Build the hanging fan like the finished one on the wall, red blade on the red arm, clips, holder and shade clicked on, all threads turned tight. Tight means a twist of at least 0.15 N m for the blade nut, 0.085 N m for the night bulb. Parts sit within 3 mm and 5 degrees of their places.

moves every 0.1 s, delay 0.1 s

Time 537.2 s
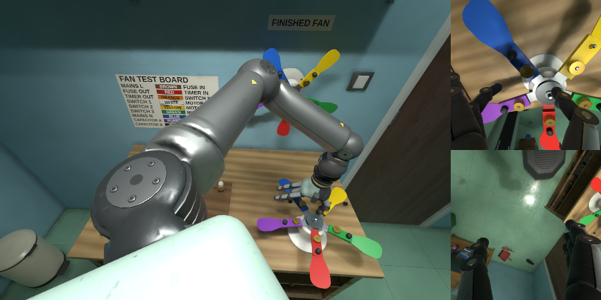C542 R631579221499600499457500590126t500425645i523574647m500574647r477574647e590496159 L570658351492600504588509453086t500554645i523397629m500450646r477398630e515545363 E564542

L514500507501534500500e510502495
L512503504500529500500e508507496
L507502502500517500500e506505497
hold
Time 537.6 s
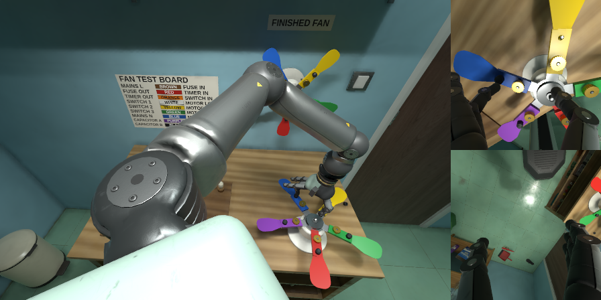C542 R631579221499600499457500590126t500425645i523574647m500574647r477574647e590496159 L576659354495600507556508417088t500553645i523397629m500448647r477398630e518545361 E564542

hold
hold
L499500499
hold
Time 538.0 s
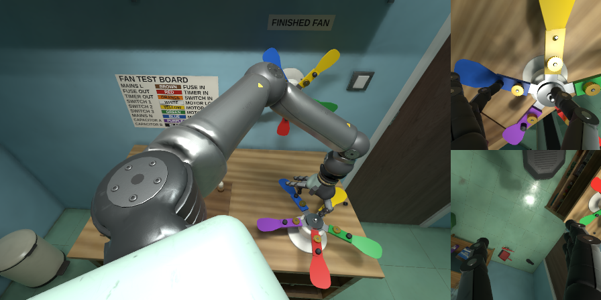C542 R631579221499600499457500590126t500425645i523574647m500574647r477574647e590496158 L577659354495600507552509415088t500553645i523397629m500448647r477398630e519546361 E564542

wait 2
L495501498
L493502496
L494501497
hold
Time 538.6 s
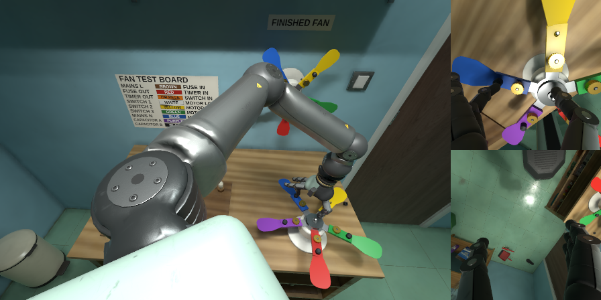C542 R631579221499600499457500590126t500425645i523574647m500574647r477574647e590496158 L575660354495600507552509415088t500553645i523397629m500448647r477398630e518546361 E564542

hold
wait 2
L499500499
L499502499
L500505498
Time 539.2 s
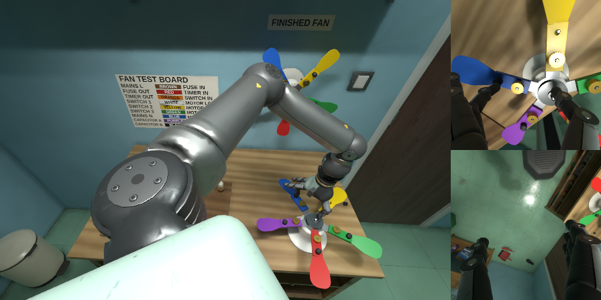C542 R631579221499600499457500590126t500425645i523574647m500574647r477574647e590496158 L575660353495600507552509415088t500553645i523397629m500448647r477398630e518546361 E564542

L500507498
L499509498m500502500
L499511499
L499513499m500506501
